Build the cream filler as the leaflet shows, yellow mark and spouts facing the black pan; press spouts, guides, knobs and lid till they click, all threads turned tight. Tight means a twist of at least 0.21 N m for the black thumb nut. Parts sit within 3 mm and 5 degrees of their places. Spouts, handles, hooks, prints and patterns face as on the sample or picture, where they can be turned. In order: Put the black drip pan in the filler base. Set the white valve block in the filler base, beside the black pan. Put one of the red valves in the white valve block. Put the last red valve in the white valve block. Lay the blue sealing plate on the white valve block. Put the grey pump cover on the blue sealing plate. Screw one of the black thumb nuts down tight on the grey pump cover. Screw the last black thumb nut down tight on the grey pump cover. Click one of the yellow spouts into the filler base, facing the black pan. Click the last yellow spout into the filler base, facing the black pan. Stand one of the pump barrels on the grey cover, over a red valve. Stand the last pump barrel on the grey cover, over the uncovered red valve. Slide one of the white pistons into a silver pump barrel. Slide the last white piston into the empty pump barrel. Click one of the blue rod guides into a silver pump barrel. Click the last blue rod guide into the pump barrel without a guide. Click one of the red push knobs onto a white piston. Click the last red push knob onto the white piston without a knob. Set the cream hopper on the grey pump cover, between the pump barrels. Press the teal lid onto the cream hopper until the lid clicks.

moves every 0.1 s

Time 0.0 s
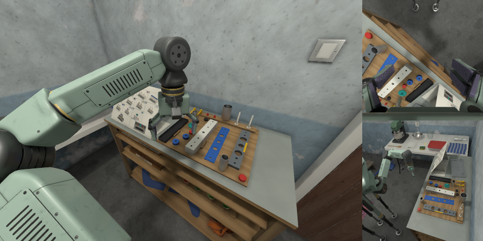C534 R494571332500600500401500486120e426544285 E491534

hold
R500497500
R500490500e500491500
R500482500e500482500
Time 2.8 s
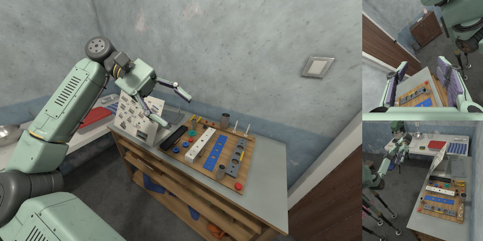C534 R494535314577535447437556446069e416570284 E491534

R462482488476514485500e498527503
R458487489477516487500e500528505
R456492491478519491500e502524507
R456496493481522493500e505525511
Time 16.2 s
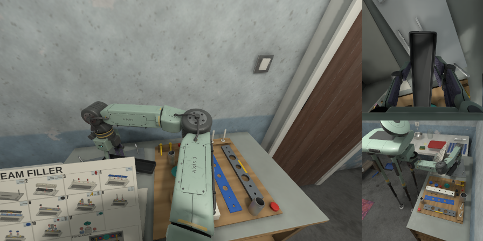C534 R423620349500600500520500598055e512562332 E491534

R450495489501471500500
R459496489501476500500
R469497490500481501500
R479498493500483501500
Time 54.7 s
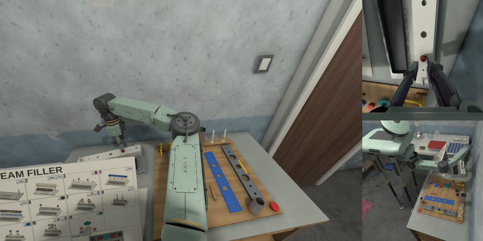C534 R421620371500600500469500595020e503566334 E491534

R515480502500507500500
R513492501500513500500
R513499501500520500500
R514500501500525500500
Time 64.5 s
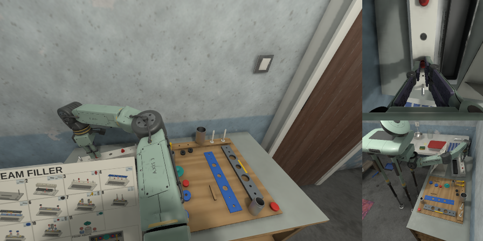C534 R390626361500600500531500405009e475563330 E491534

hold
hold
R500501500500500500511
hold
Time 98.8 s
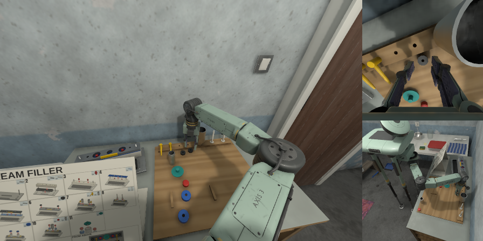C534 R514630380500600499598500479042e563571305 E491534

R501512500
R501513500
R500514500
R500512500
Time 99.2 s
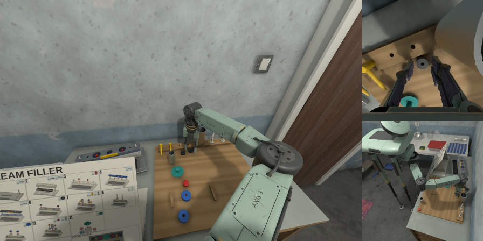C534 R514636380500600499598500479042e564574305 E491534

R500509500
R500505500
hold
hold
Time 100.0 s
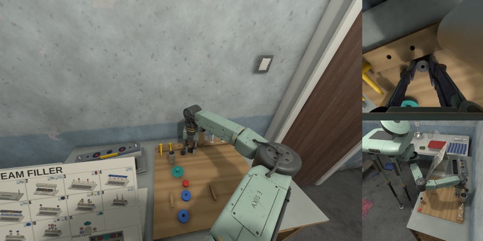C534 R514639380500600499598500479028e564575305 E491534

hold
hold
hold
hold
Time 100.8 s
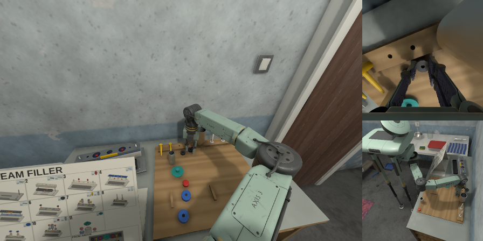C534 R514636380500600499598500479027e564574305 E491534

R489475499
R482474499500498500500
R483481499500491500500
R488491500500482500500
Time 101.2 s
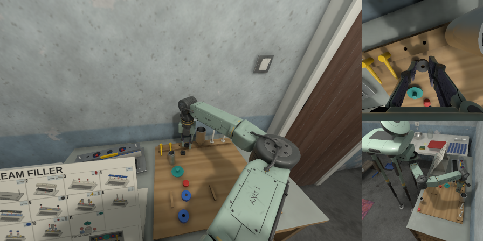C534 R508627380500600500599500489027e561569307 E491534

R493497500500473500500
R494499500500467500500
R488497499500464500500
R481495499500463500500e493506508
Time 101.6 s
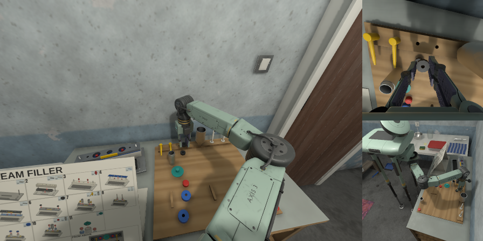C534 R503626380500600500593500537027e559570309 E491534

R478494499500463500500e490503510
R476494499500462500500e489501510
R476493499500463500500
R476493498500463500500
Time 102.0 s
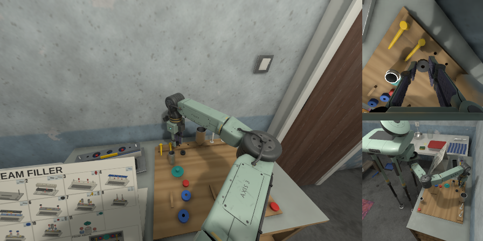C534 R493623379501600500557500582027e555571313 E491534

R477494499500464500500
R477494499500463501500
R476493499500462500500
R477493499500463500500
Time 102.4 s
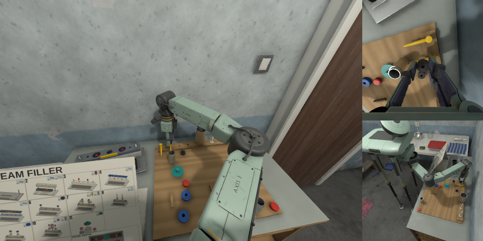C534 R482620379500600500505500600027e549570318 E491534

R476493499500462500500
R477494499500463500500
R476494499500463500500
R476493499500462500500
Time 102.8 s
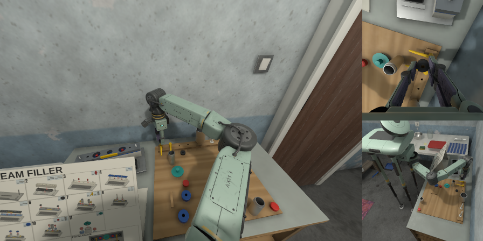C534 R472617378500600500451500587027e542570322 E491534

R476493498500462500500
R477494499500463500500
R477494499500463500500
R476493499500463500500
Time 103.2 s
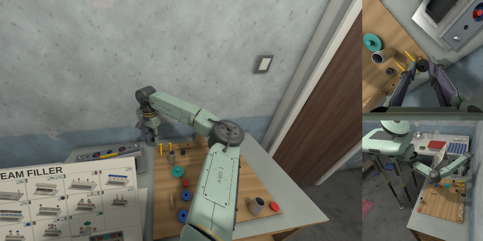C534 R462614378500600500411500546027e535569326 E491534

R476493499500463500500
R476494499500463501500e483490505
R476494498500462501500e483487504
R477493498500463500500e482494505
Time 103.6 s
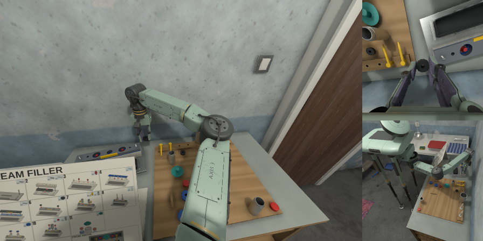C534 R451611377500600500400500492027e527566329 E491534

R476493499500462500500
R478494499500463500500
R484496499501465500500
R491498500501469500500
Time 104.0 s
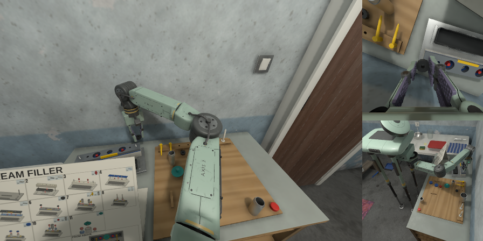C534 R443609377500600500416500446027e519566331 E491534

R493499500500476500500
R492500499500482500500
R489507499500490500500
R487514499
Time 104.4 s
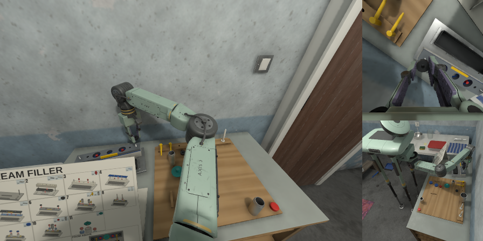C534 R439611377500600500434500425027e516567332 E491534

R491516500
R497512500500500500500
R500506500
R500502500
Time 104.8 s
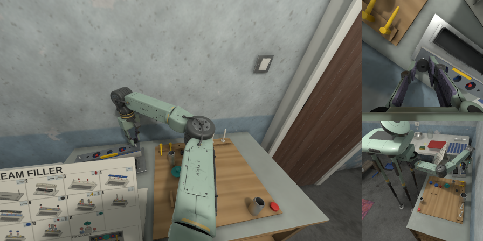C534 R437616377500600500434500425027e515570333 E491534

hold
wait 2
R500501500
R500502500
R500502500
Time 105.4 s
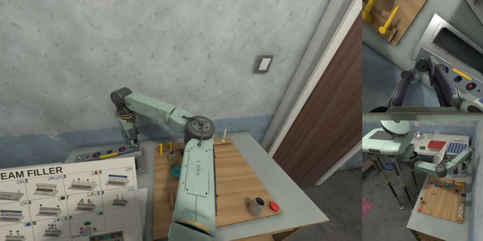C534 R437616377500600500434500425027e515570333 E491534

R500502500
R500503499
R500505499
R500505500
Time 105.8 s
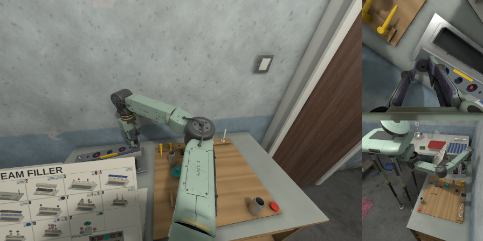C534 R437618376500600500434500425027e515571333 E491534

R500505500
R500505500
R500505500
R500505500
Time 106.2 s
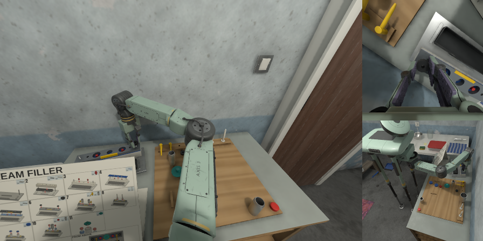C534 R437620376500600500434500425027e515572333 E491534

R500505500
R500505500
R500505500
hold
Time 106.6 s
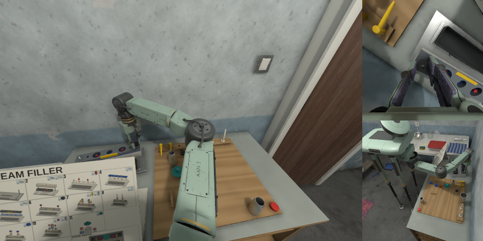C534 R437622377500600500434500425027e515573333 E491534

R500502500
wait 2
R500501500500524500500
R500500500500548500500
R500500500500558500500
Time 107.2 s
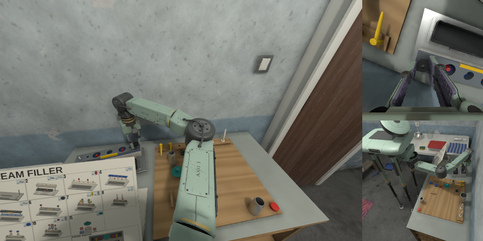C534 R437622377500600500418500443027e515572333 E491534

R500500500500559500500
R500500500500558500500
R500500500500559500500
R500500500500558500500
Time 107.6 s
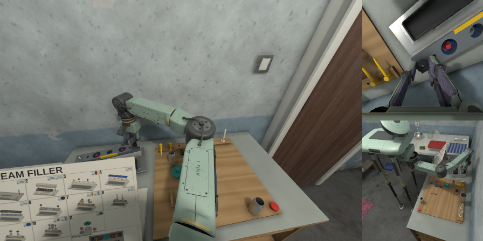C534 R437622376500600500407500537027e516570333 E491534

R500500500500558500500
R500500500500558500500e499497500
R499500500500560500500
R499500500500558500500
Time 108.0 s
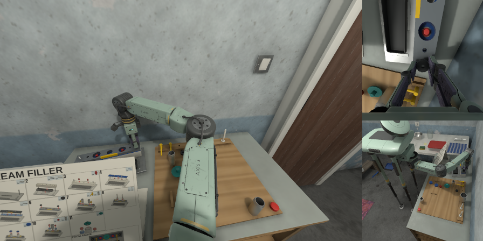C534 R437622376500600500469500595027e516568332 E491534

R499500500500559500500
R500500500500558500500
R500500500500559500500
R499500500500558500500
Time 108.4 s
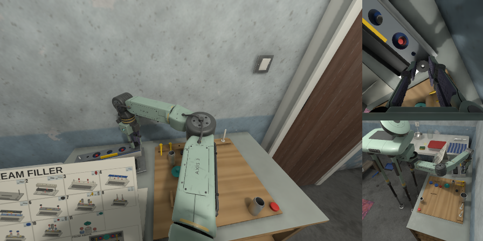C534 R437622376500600500554500584027e516565332 E491534

R499500500500559500500
R499500500500559500500
R500500500500558500500
R500500500500558500500
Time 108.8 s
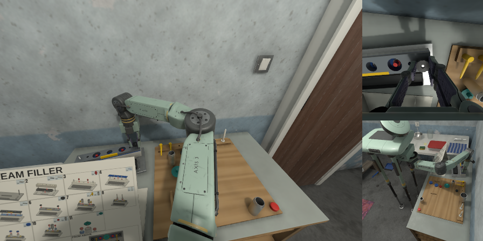C534 R437622376500600500599500512027e515561331 E491534

R500500500500558500500e499495499
R500500500500558500500
R500500500500558500500
R500500500500558500500
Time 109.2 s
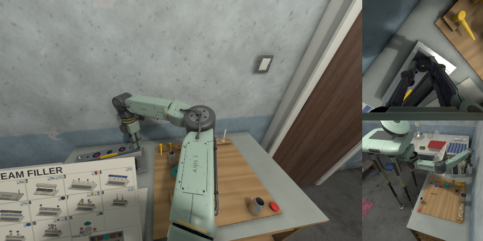C534 R437622377500600500572500431027e514558330 E491534

R500500500500558500500
R500500500500558500500
R500500500500554500500
R500500500500534500500
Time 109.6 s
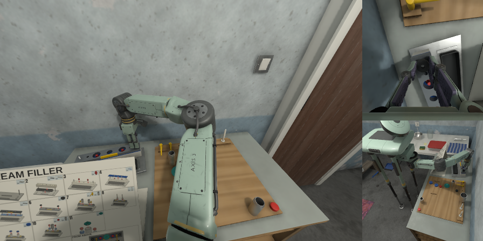C534 R437622377500600500494500400027e513553329 E491534

hold
R500500500500502500500
hold
hold
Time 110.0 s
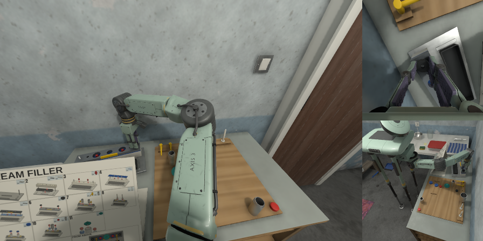C534 R437622377500600500484500401027e513552328 E491534

R500500500500500500510
hold
hold
hold
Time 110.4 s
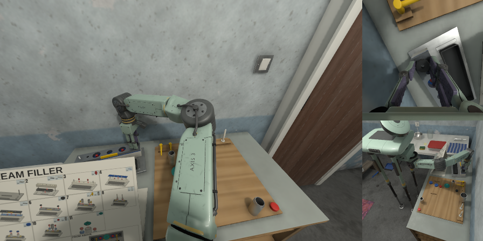C534 R437622377500600500484500401037e513552328 E491534

R500500500500496500500
R500500500500476500500
R500500500500454500500
R500500500500443500500
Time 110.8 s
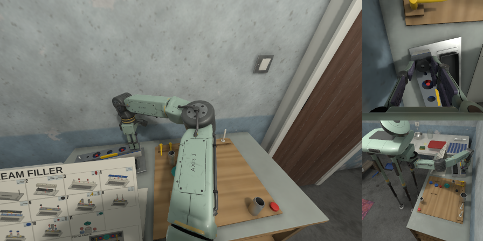C534 R437622377500600500509500400037e514554329 E491534

R500500500500442500500
R499500500500443500500
R500500500500443500500
R500501500500441500500
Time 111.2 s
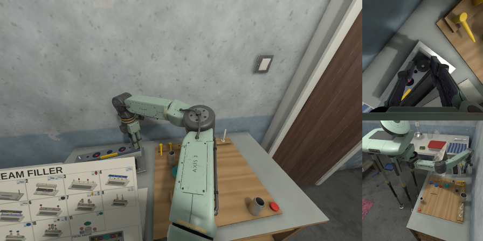C534 R437622377500600500581500442037e514559330 E491534

R500500500500441500500
R500500499500442500500
R500500500500442500500
R500500500500442500500
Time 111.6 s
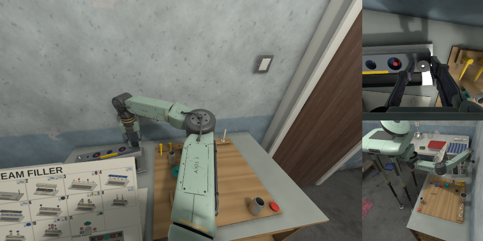C534 R437622376500600500593500537037e515563331 E491534

R500500500500442500500
R500500500500443500500
R501501499500442500500
R500500499500441500500
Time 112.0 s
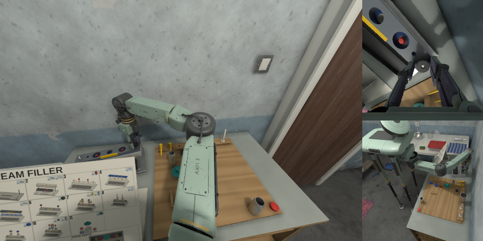C534 R437622376500600500531500595037e516566332 E491534

R500500500500443500500
R500500500500442500500
R501500501500441500500
R501500501500442500500
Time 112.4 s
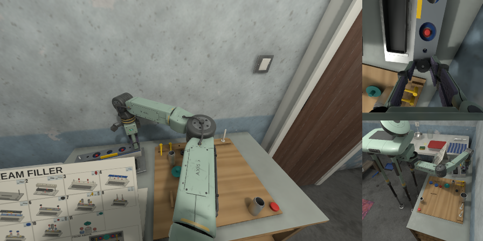C534 R437622376500600500448500585037e516568332 E491534

R500500500500442500500
R500500500500442500500
R500500500500442500500
R500500501500443500500
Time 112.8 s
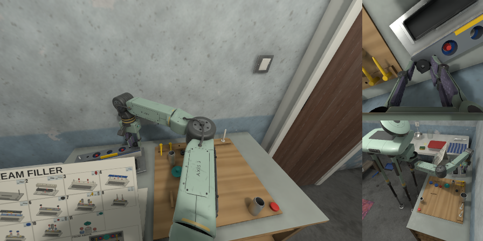C534 R437622376500600500401500513037e516571333 E491534

R500500501500443500500
R500500500500442500500
R500500500500446500500
R499500500500466500500
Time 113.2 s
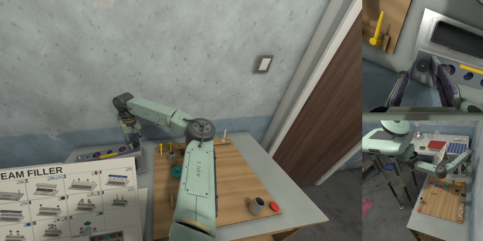C534 R437622377500600500419500442037e516572333 E491534

hold
R500500500500498500500
hold
hold
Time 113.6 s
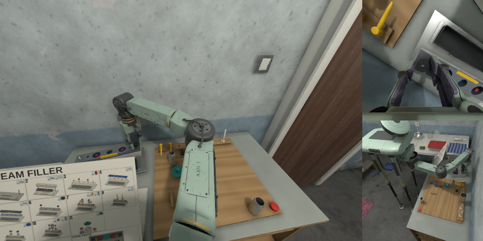C534 R437622377500600500432499427037e515572333 E491534

R500500500501500500483
hold
hold
hold
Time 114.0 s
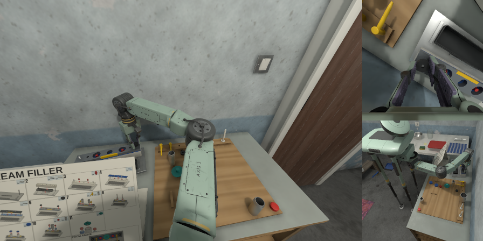C534 R437622377500600500432500427028e516572333 E491534

hold
hold
R500500500500501500492
hold
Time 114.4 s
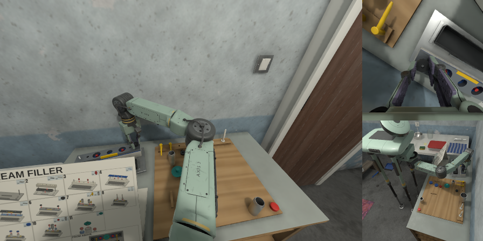C534 R437622377500600500432500427027e516572333 E491534

R500500500500504500500
R501500500500524500500
R501500500500546500500
R501500500499556500500e500500500
